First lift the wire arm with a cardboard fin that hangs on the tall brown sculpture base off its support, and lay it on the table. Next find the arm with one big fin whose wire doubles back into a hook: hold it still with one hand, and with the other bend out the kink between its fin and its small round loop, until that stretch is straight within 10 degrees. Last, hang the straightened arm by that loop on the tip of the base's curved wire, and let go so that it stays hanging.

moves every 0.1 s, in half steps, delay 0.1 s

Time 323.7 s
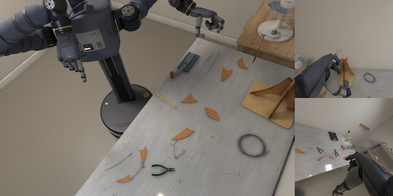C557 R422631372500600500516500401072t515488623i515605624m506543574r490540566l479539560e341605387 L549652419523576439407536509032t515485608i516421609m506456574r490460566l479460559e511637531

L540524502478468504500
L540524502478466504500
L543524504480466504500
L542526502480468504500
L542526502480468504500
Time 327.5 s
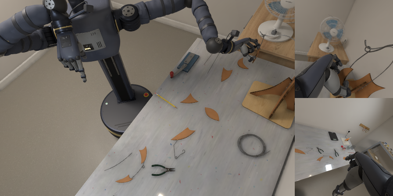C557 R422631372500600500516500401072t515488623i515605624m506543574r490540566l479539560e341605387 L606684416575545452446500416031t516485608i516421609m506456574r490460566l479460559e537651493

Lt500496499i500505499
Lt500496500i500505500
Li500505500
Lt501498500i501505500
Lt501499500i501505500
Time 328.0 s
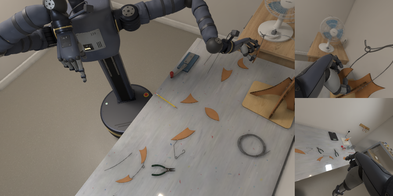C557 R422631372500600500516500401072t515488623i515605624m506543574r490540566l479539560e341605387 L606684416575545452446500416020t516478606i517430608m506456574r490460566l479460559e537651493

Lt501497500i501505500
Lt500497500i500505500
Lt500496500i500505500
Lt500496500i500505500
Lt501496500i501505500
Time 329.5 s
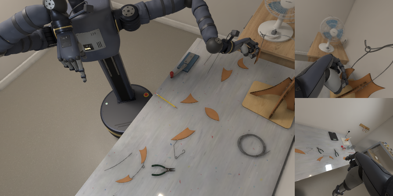C557 R422631372500600500516500401072t515488623i515605624m506543574r490540566l479539560e341605387 L606684416575545452446500416000t518462607i520449608m506456574r490460566l479460559e537651493

Lt500498498i500503498
Lt501493495i501507495m500500498r500500498l500500498
Lt501489493i502511492m500500497r500500497
Li502510494m500500497l501500497
Lt501495497i501505497m500500497r500500497l501499497
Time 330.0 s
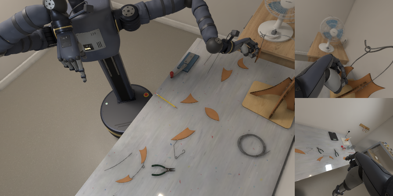C557 R422631372500600500516500401072t515488623i515605624m506543574r490540566l479539560e341605387 L606684416575545452446500416000t517460606i519450607m506456572r490460565l478460558e537651493

Lt500500499i500501499m500500497r500500497
Li500500499m500500497r500500497l500500498
Lm500500497r500499497l500500498
Lr499499498l500500499
Lm500500499r499499500
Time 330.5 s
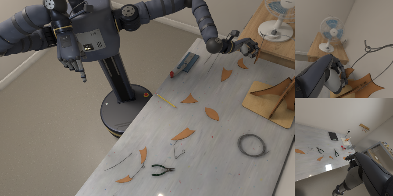C557 R422631372500600500516500401072t515488623i515605624m506543574r490540566l479539560e341605387 L606684416575545452446500416000t517461606i519449607m506456568r491460560l479460554e537651493

Lm500500501l500500501
hold
hold
Lt500505501i499494501m500500502r500500501l501500501
Lt499513501i498482502m500500505r500501503l501501503
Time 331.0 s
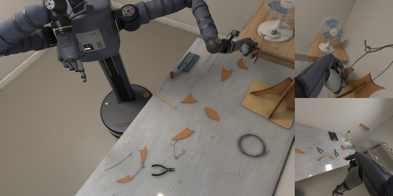C557 R422631372500600500516500401072t515488623i515605624m506543574r490540566l479539560e341605387 L606684416575545452446500416000t517461606i519449607m506456568r490459560l478460555e537651493

Lt499521502i497476501m500500505r500502504l500501504
Lt498518501i498482500m500500505l500501504
Li499489499r500500502l500500502
hold
Lt500501499r500499501
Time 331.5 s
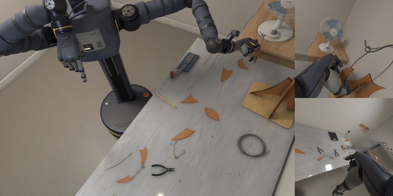C557 R422631372500600500516500401072t515488623i515605624m506543574r490540566l479539560e341605387 L606684416575545452446500416027t515482607i516424608m506457574r490461565l478461559e537651493

Li499500500
Lt501500500i500501500r500500501
hold
hold
hold
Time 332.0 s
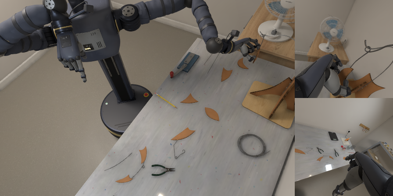C557 R422631372500600500516500401072t515488623i515605624m506543574r490540566l479539560e341605387 L606684416575545452446500416029t516483607i516423608m506456575r490460566l478461559e537651493

hold
hold
hold
hold
L501500498500504500500
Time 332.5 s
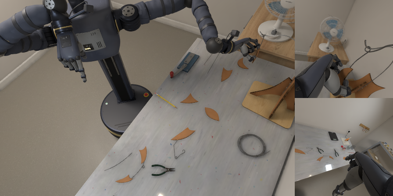C557 R422631372500600500516500401072t515488623i515605624m506543574r490540566l479539560e341605387 L606684416575545452446500416029t516483607i516423608m506456575r490460566l478461559e537651493

L501500498499508498500
L502502499499508498500
L502500499498508501500
hold
L500498500500502500500
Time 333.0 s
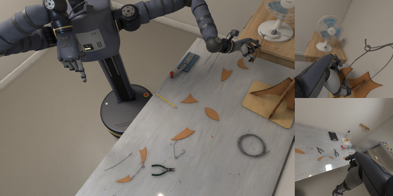C557 R422631372500600500516500401072t515488623i515605624m506543574r490540566l479539560e341605387 L606685415572545447441500419029t516483607i516423608m506456575r490460566l478461559e536650495

L500500500
hold
Lt500495499i500504500
Lt500494499i500505500
Li501505500
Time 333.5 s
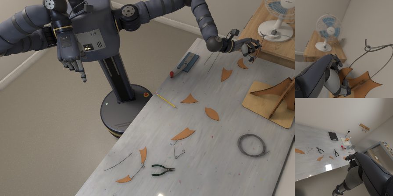C557 R422631372500600500516500401072t515488623i515605624m506543574r490540566l479539560e341605387 L606685415572545447440500420025t516481607i516425608m506456575r490460566l478461559e536650495

Lt501497500i501505500
Li501505500
Li500505500
Lt500502500i500501500
Lt500497499i501504498m500500499r500500499
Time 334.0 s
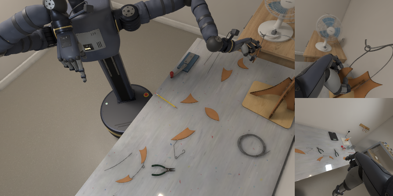C557 R422631372500600500516500401072t515488623i515605624m506543574r490540566l479539560e341605387 L606684415572545447440500420018t517478607i517432608m506456575r490460566l478461559e536650495

Lt500492497i501507496m500500497r500500497l501500497
Lt500489497i501510496
Lm500500497r500500497
Lt501488497i502512495m500500497r500500497l501500498
Li502513494m500500497l500500498
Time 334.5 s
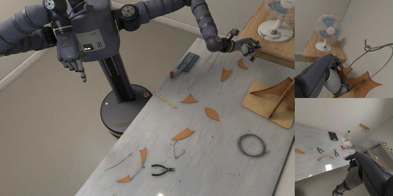C557 R422631372500600500516500401072t515488623i515605624m506543574r490540566l479539560e341605387 L606684415572545447440500420017t516476606i517432608m506456571r490460563l479461556e536650495

Lm500500497r500500497l500500498
Lm500500497r500499497l500500498
hold
L497500503501500502500m500500497r500499498l500499498
L491498505501498504500
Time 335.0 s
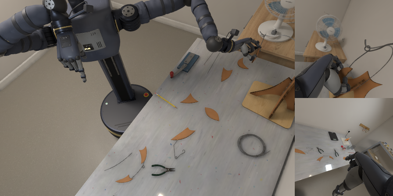C557 R422631372500600500516500401072t515488623i515605624m506543574r490540566l479539560e341605387 L606684415572545447440500420016t517476606i517432608m506456567r490460559l479460553e536650495

L486496508504498507500m500500497r500499498l500499498
L483496512508498512500
L481496514508498514500
L481496514508498514500m500499499r499498499l500499499
L481494514510500514500
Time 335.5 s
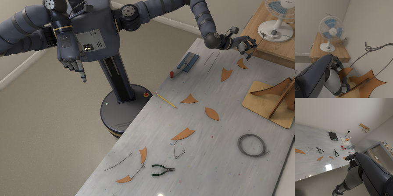C557 R422631372500600500516500401072t515488623i515605624m506543574r490540566l479539560e341605387 L602684418568554451442500419016t517475606i517432608m507456563r490459556l478459551e535649497

L481494512508500514500
L481492512508500514500
L481492512508500514500
L483490513508500514500t501488496i502513494
L483488513508500512500
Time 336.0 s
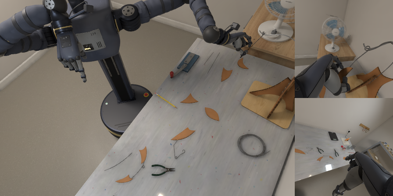C557 R422631372500600500516500401072t515488623i515605624m506543574r490540566l479539560e341605387 L596682422561567456442500419012t517473606i518436607m506455563r490457556l478458550e534649499

L485486511505500509500t501492498i501507499
L484484509504500507500t501495500
L486486508504500505500t500505504i499499506m500501512r500503510l501503509
Lt499503504i499499505
Lt499501503i499501504
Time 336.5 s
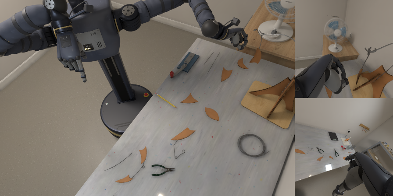C557 R422631372500600500516500401072t515488623i515605624m506543574r490540566l479539560e341605387 L592679425556573459442499419000t518463605i519446606m507457569r490459561l478461555e534648501

Lt500497501i501504500
L500500500t500496500
Lt500495500
Lt500495500i500501500
Lt500499499i500502499
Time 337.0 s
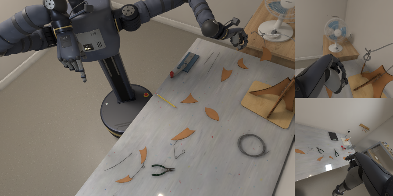C557 R422631372500600500516500401072t515488623i515605624m506543574r490540566l479539560e341605387 L592679425556573459442499419000t517460607i520448608m507456574r490460566l479461559e534648501

Lt500498498i500503498m500500497r500499498l500499498
Lr500500497l501500498
Lm500500497l501500497
Lm500500497r500500497l501499498
Lm500500497r500499498l500499498
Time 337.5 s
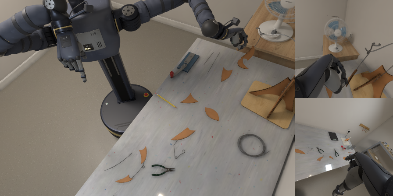C557 R422631372500600500516500401072t515488623i515605624m506543574r490540566l479539560e341605387 L592679425556573459442499419000t517460606i519449608m507456571r490460563l479461557e534648501

hold
Lr500499499
hold
hold
hold
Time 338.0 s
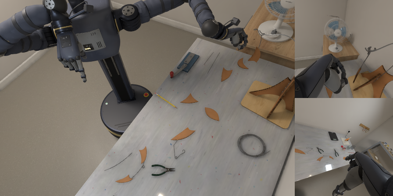C557 R422631372500600500516500401072t515488623i515605624m506543574r490540566l479539560e341605387 L592679425556573459442499419000t517460606i519449608m507456569r490459561l479460555e534648501

hold
hold
Lt501498499
Lm500500499
Li501502499
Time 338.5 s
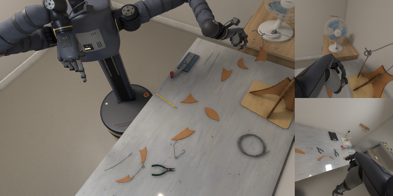C557 R422631372500600500516500401072t515488623i515605624m506543574r490540566l479539560e341605387 L592679425556573459442499419000t517460606i519449608m507456569r490459561l479460555e534648501

Lt500499499
hold
hold
Li500501499
hold
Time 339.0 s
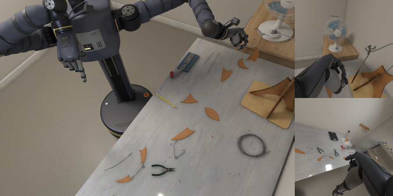C557 R422631372500600500516500401072t515488623i515605624m506543574r490540566l479539560e341605387 L592679425556573459442499419000t517461606i520449608m507456568r490459561l479460555e534648501

hold
hold
hold
Li500502499
hold
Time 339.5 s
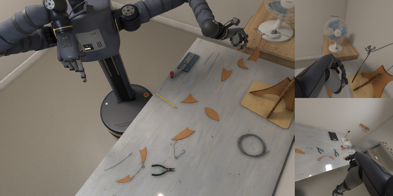C557 R422631372500600500516500401072t515488623i515605624m506543574r490540566l479539560e341605387 L592679425556573459442499419000t517461606i520449607m507456568r490459561l479460555e534648501

hold
hold
Lt500498499
hold
hold
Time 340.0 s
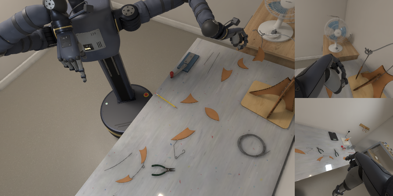C557 R422631372500600500516500401072t515488623i515605624m506543574r490540566l479539560e341605387 L592679425556573459442499419000t517461606i520449607m507456568r490459561l479460555e534648501

hold
hold
hold
hold
hold
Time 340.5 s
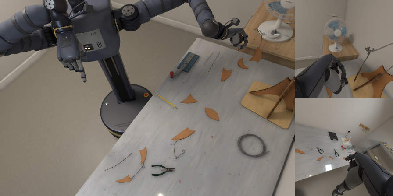C557 R422631372500600500516500401072t515488623i515605624m506543574r490540566l479539560e341605387 L592679425556573459442499419000t517461606i520449607m507456568r490459561l479460555e534648501

hold
hold
hold
hold
hold
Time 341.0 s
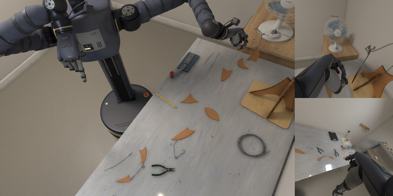C557 R422631372500600500516500401072t515488623i515605624m506543574r490540566l479539560e341605387 L592679425556573459442499419000t517461606i520449607m507456568r490459561l479460555e534648501

hold
hold
hold
hold
hold
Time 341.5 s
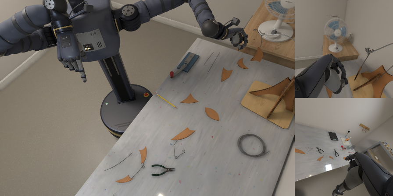C557 R422631372500600500516500401072t515488623i515605624m506543574r490540566l479539560e341605387 L592679425556573459442499419000t517461606i520449607m507456568r490459561l479460555e534648501

hold
hold
hold
hold
hold
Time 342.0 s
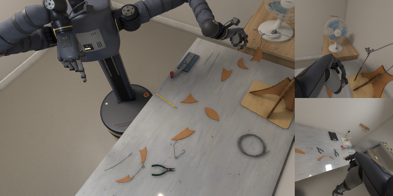C557 R422631372500600500516500401072t515488623i515605624m506543574r490540566l479539560e341605387 L592679425556573459442499419000t517461606i520449607m507456568r490459561l479460555e534648501

hold
hold
hold
hold
hold
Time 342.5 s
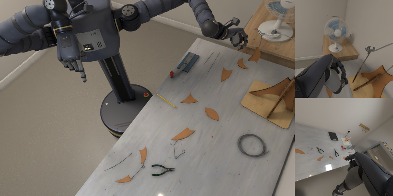C557 R422631372500600500516500401072t515488623i515605624m506543574r490540566l479539560e341605387 L592679425556573459442499419000t517461606i520449607m507456568r490459561l479460555e534648501

hold
hold
hold
hold
hold
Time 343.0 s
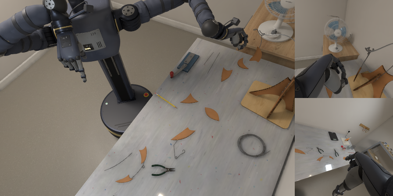C557 R422631372500600500516500401072t515488623i515605624m506543574r490540566l479539560e341605387 L592679425556573459442499419000t517461606i520449607m507456568r490459561l479460555e534648501

hold
hold
hold
hold
hold
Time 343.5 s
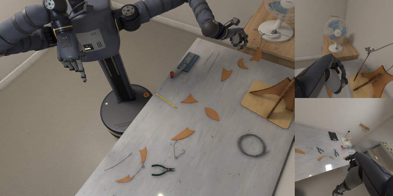C557 R422631372500600500516500401072t515488623i515605624m506543574r490540566l479539560e341605387 L592679425556573459442499419000t517461606i520449607m507456568r490459561l479460555e534648501

L501500502498504499500i500501499
L503500503495510497500t500504501i499495501m500500501r500500501
L507502504490516495500t499515502i498482501m500500502r500501503l500500502
L512502505485522492500t498521502i497476501m499499504r500502504l501502503
L512502507482526489500t498518501i497479500m499500506
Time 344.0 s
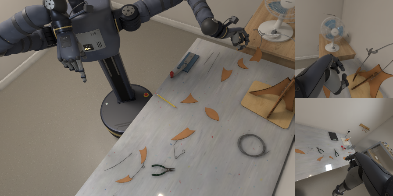C557 R422631372500600500516500401072t515488623i515605624m506543574r490540566l479539560e341605387 L593679425554569451435497424007t517469608i518438608m507456569r490459563l478460556e532647505

L513504509482528489500t499511500i498488499r500500502l500500502
L512504507481528491500t499505499
L514504506481528491500i500499499r500499501
L516504505482530489500t501501499
L517504507482530489500
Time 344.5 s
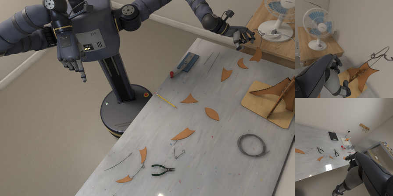C557 R422631372500600500516500401072t515488623i515605624m506543574r490540566l479539560e341605387 L597680425544554428417492444030t515484607i516422607m506456575r490460566l478461559e525646518

L515504508482528489500
L515504508480528489500
L516504505481528491500e482536524
Re500502500 L516506505483528491500e488546516
L516504504482528489500
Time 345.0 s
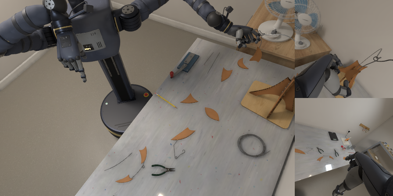C557 R422631372500600500516500401072t515488623i515605624m506543574r490540566l479539560e341606387 L601680426526537411405493469030t516485607i516422607m506456575r490460566l478461559e519651526

L516504505482528489500
L516506505483526491500
L514504504484524490500
L511502501488520493500
L506502500493512496500
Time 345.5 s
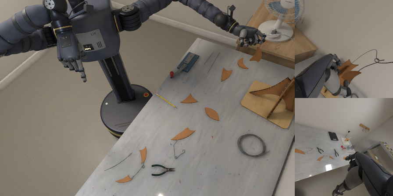C557 R422631372500600500516500401072t515488623i515605624m506543574r490540566l479539560e341606387 L604681427506520402400499493030t516485607i516422607m506456575r490460566l478461559e519660526

L502500499495506497500
hold
hold
hold
L500500494
L502502485500498500500
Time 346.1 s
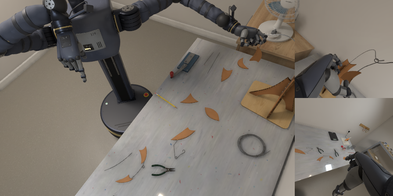C557 R422631372500600500516500401072t515488623i515605624m506543574r490540566l479539560e341606387 L604681427502517402400500498030t516485607i516422607m506456575r490460566l478461559e520661525

L503504474
L503506468500496500500
L502506466
L502504466500496500500
L503504474
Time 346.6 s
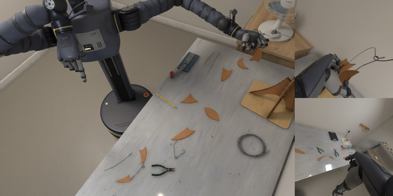C557 R422631372500600500516500401072t515488623i515605624m506543574r490540566l479539560e341606387 L605682420504517402400500496030t516485607i516422607m506456575r490460566l478461559e522665521

L502504479
L500502485
L499500490
hold
hold
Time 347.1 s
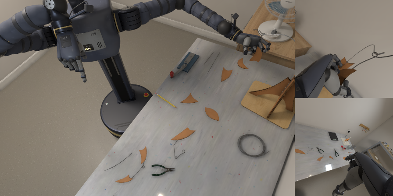C557 R422631372500600500516500401072t515488623i515605624m506543574r490540566l479539560e341606387 L605683415506517402400500494030t516485607i516422607m506456575r490460566l478461559e524668518

L500500500
hold
Lt500497499i500504500
Lt500495499i500505500
hold
Lt501496500i501505500
Lt501497500i501505500
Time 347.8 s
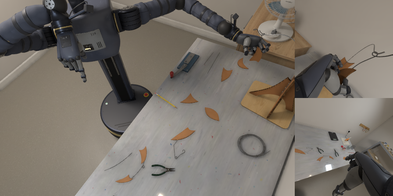C557 R422631372500600500516500401072t515488623i515605624m506543574r490540566l479539560e341606387 L606683414506517402400500494024t516480606i516426607m506456575r490460566l478461559e524668518

Li501505500
Lt500498500i500505500
Li500505500
Lt500497500i500505500
Lt500497499i500503499m500500499
